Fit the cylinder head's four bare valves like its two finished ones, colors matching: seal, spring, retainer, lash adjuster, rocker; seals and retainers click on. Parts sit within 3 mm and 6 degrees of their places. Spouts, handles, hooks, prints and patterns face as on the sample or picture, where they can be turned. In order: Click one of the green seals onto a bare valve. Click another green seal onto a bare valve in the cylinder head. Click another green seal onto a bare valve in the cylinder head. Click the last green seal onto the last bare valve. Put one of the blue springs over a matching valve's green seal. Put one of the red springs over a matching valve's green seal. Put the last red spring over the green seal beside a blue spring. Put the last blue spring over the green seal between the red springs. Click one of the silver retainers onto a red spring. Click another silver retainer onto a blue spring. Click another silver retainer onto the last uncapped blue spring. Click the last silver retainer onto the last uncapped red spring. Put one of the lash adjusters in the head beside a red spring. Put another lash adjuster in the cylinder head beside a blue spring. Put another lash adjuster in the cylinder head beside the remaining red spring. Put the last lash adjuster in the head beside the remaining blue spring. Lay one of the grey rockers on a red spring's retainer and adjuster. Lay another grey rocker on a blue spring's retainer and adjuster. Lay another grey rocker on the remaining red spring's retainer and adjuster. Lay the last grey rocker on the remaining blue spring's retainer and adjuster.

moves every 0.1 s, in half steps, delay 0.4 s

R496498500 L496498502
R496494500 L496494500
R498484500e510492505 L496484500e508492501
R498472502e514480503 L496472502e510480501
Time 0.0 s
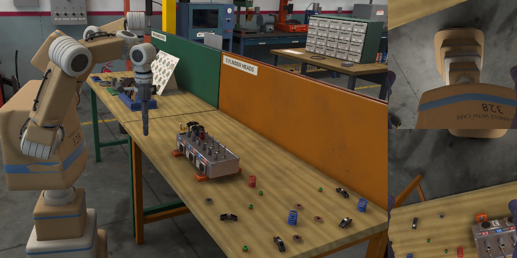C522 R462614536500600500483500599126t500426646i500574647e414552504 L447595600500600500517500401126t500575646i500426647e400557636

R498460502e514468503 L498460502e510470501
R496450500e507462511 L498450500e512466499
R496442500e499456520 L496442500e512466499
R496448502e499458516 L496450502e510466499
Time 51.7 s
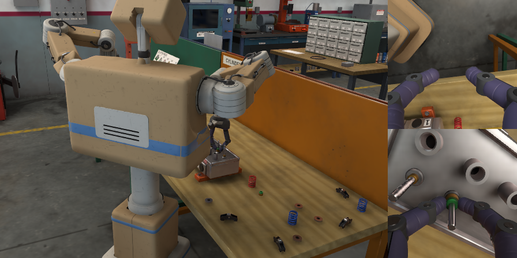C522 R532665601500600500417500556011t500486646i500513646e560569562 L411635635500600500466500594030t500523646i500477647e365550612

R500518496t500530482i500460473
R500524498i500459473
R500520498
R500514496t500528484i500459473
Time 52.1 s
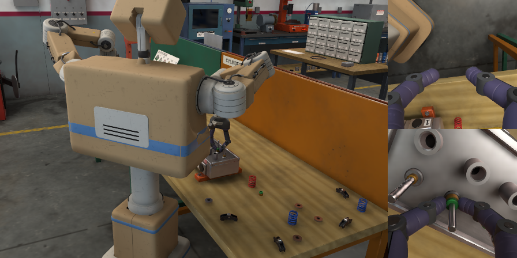C522 R532665601500600500418500557010t500486645i500513646e560569563 L411634635500600500465500594030t500523646i500477647e365550612

R500500496
R500488496
R500488496
hold
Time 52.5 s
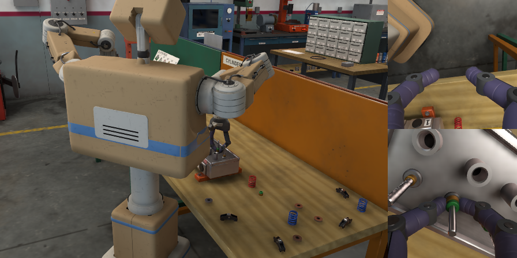C522 R532666601500600500418500557009t500487644i500513645e560570563 L411635635500600500465500594030t500523646i500477647e365550612

hold
hold
R500504496t500530482i500457469
R500510498t500531481i500456467e494504504
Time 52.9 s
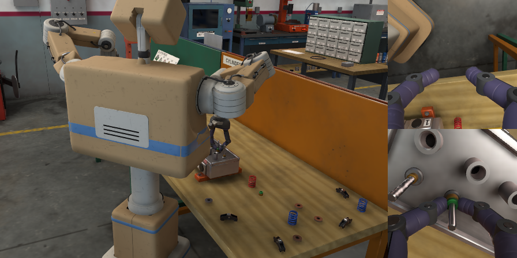C522 R532665601500600500417500556008t500487644i500512645e560569562 L411635636500600500466500594030t500523646i500477647e365550612

R500512498t500532480i500455466e494504504
R500518496
R500524496
R500528496
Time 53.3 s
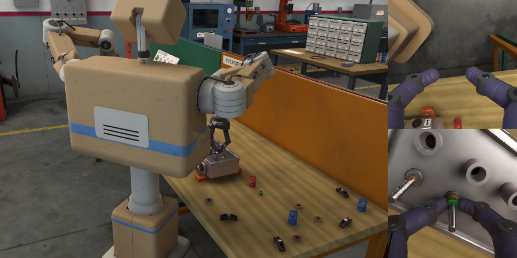C522 R532665601500600500417500556008t500487644i500512645e560569562 L411634635500600500466500594030t500523646i500477647e365550612

R500526496498500502500
R500524496t500531481i500457469
R500508496
R500492496
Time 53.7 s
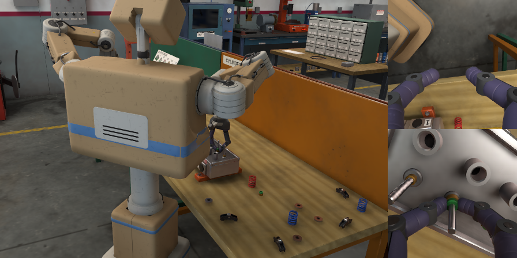C522 R532666601500600501418500557008t500487644i500511644e560569563 L411634635500600500465500594030t500523646i500477647e365550612

R500490496
Rt500532480i500456467
hold
hold
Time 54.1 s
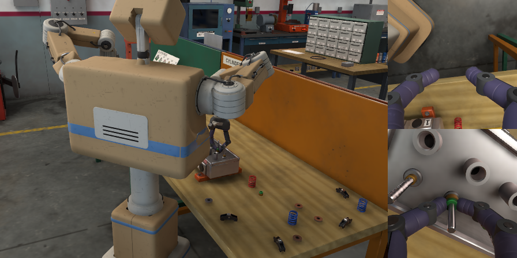C522 R532665601500600499418500557008t500487644i500511645e560569563 L411635636500600499465501594030t500523646i500477647e366551612

R500496496
hold
R500496496
hold
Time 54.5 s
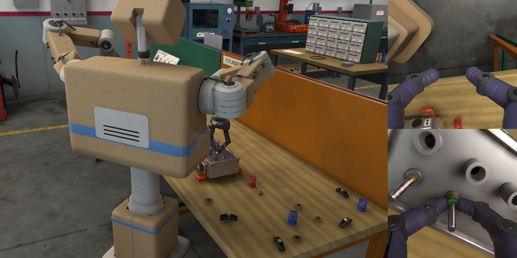C522 R532665601499600500418500557008t500487644i500511645e560569562 L411634635500600500466500594030t500523646i500477647e365550612

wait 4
Rt500531482i500458469
Rt500516493i500477488
Rt500499500i500500501
Rt500498500i500502500
Rt500497500i500503500
hold
hold
Rt500500499
Rt500499500i500503500
R502480496t500498501i500504501
R502448496t500497501i500505501
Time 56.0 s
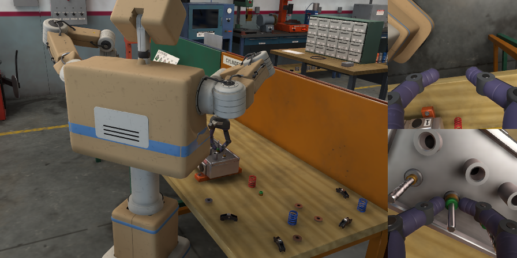C522 R531665601500600500418500557015t500483645i500515645e560569562 L411635635500600500465500594030t500523646i500477647e365550612

R507418490t500496501i500505501
R511402483
R526406464
R544424443
R557460426e562468440
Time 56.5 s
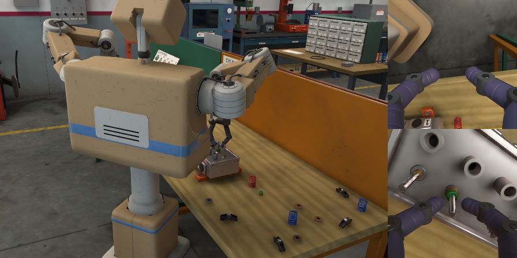C522 R532655600500600500418500557022t500480645i500519646e562562560 L411635636500600500466500594030t500523646i500477647e365550612

R564500418e566492440
R564532418
R561550420
R557560424
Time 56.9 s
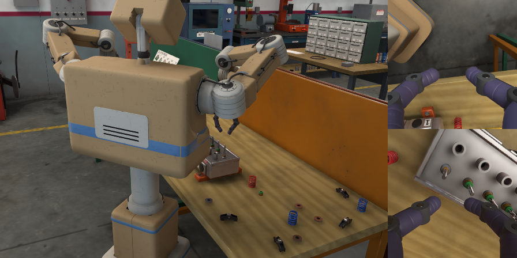C522 R540640590500600501418499557026t500479646i500521646e572552549 L411635635500600500466501594030t500523646i500477647e365550612

R555566427t500499500
R551572429
R549574433
R548578435e533550450
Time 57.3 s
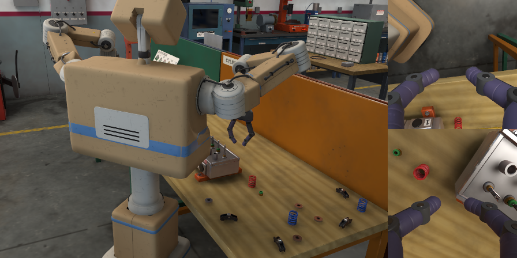C522 R553650573499600500418499557026t500479646i500521646e586558537 L411635635500600500465501594030t500523646i500477647e365551612

R544578441e529556450
R538578446e525562452
R531570458
R520548473
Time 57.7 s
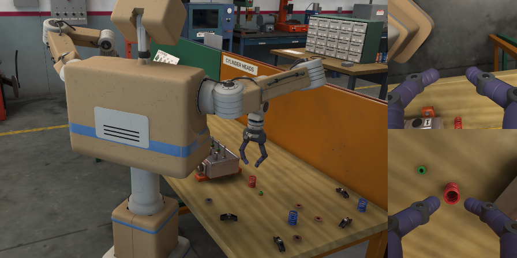C522 R564667559499600500417500557027t500478646i500521646e595569525 L411634635500600500465500594030t500523646i500477647e365551612

R507518488
hold
hold
hold
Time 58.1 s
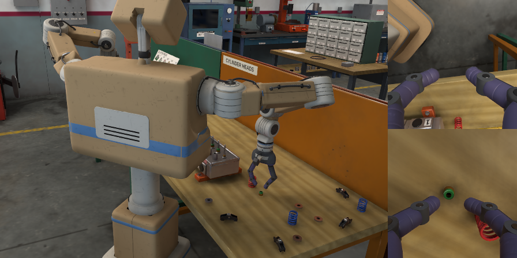C522 R571682550499600499417500557027t500478646i500521646e599580517 L412634635500600500465500594030t500523646i500477647e365550612

hold
hold
R498496502
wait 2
R498498498
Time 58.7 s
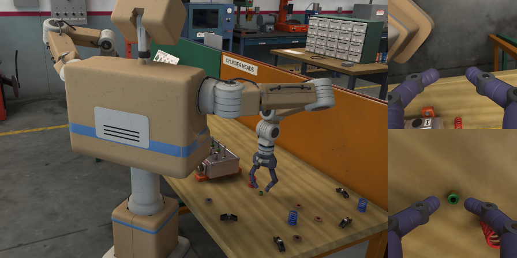C522 R571682550500600500418500557027t500478646i500521646e599580517 L411634635500600500466500594030t500523646i500477647e365550612

hold
R500500498
R502508500502502500500
R502518502502502498500
R502524502t500503500i500495499
R500522500i500498500
